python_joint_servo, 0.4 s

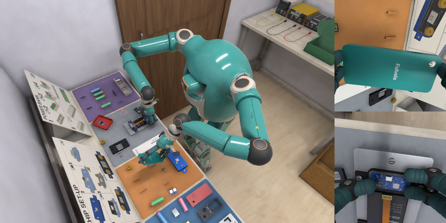R joints 92 42 -82 111 82 -86 -13, 395 -74 15, 2 -12 -99, -20 97 -12, 32, tips 0 -25 130, 12 24 131, -12 23 130. L joints 86 77 -72 127 -125 69 83, 516 217 129, 61 -4 -79, 79 8 61, 120, tips 0 70 145, 12 -66 147, -12 -68 147. Torso joints 465. Base. Camera 691 628 1008, -33 -54 -78, -85 53 0
right.servo_j([1.608, 0.741, -1.431, 1.933, 1.430, -1.509, -0.229])
right.gripper.move(0.032)
right.move_thumb(0.000, -0.025, 0.130)
right.move_index(0.012, 0.024, 0.131)
right.move_middle(-0.012, 0.023, 0.130)
left.servo_j([1.505, 1.348, -1.265, 2.225, -2.187, 1.205, 1.456])
left.gripper.move(0.120)
left.move_thumb(0.000, 0.070, 0.145)
left.move_index(0.012, -0.066, 0.147)
left.move_middle(-0.012, -0.068, 0.147)
torso.move(0.465)
base.move(0.000, 0.000, 0.000)

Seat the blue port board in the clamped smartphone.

right.servo_j([1.608, 0.743, -1.431, 1.936, 1.429, -1.509, -0.227])
right.gripper.move(0.048)
right.move_thumb(0.000, -0.031, 0.130)
right.move_index(0.012, 0.034, 0.130)
right.move_middle(-0.012, 0.031, 0.130)
left.gripper.move(0.104)
left.move_thumb(0.000, 0.058, 0.148)
left.move_index(0.012, -0.056, 0.149)
left.move_middle(-0.012, -0.060, 0.149)
